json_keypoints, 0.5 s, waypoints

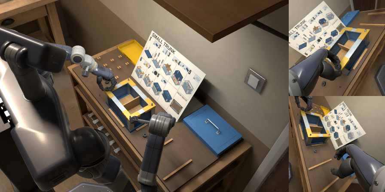R 412 -147 218, 0 0 -100, 77 63 0, 34, tips 15 22 124, 23 71 126, 7 72 125, -10 40 66, -21 39 59. L 387 259 142, -7 -10 -99, -89 45 2, 22, tips 14 -29 124, 24 -66 125, 6 -67 125, -10 -43 56, -22 -41 51. Base. Camera -33 -646 1222, 38 53 -76, 81 -59 0
{"right": {"points": [411.8, -147.8, 337.9, 391.2, -164.6, 217.9, 432.9, -130.4, 218.0], "thumb": [14.9, 22.4, 124.1], "index": [23.5, 70.8, 125.7], "middle": [6.8, 71.6, 125.4], "ring": [-9.9, 40.2, 65.8], "little": [-21.1, 39.3, 59.3]}, "left": {"points": [396.0, 271.6, 260.9, 368.3, 268.7, 142.3, 405.8, 249.5, 141.5], "thumb": [14.3, -29.3, 124.4], "index": [24.1, -65.6, 125.4], "middle": [6.4, -67.1, 125.0], "ring": [-10.4, -42.7, 56.3], "little": [-21.9, -41.5, 51.4]}, "base": [0.0, 0.0, 0.000]}

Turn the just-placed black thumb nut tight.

{"right": {"points": [411.9, -147.7, 338.0, 391.2, -164.7, 217.9, 433.1, -130.2, 218.1], "thumb": [15.0, 22.0, 124.9], "ring": [-10.0, 40.2, 65.3], "little": [-21.7, 39.3, 58.6]}, "left": {"points": [396.2, 271.6, 260.9, 365.3, 270.3, 142.3, 409.3, 247.8, 141.4], "thumb": [14.3, -25.2, 124.4], "index": [24.1, -69.6, 125.4], "middle": [6.4, -69.3, 125.1], "ring": [-10.4, -41.7, 60.3], "little": [-21.8, -40.5, 54.4]}}
